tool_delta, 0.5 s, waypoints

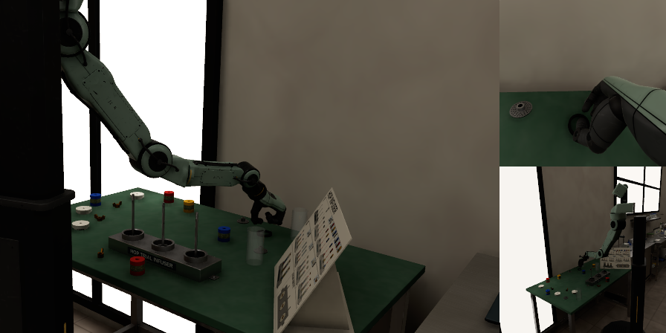R 87 619 1791, -13 94 31, 92 0 39, 7, tips 22 38 129, 24 75 131, 8 52 89, -13 48 80. Base. Camera 660, 1 23 97, 100 -5 0

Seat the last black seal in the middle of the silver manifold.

R498500506500500500528t497481507i497519506m500500500r500500500 B500500500
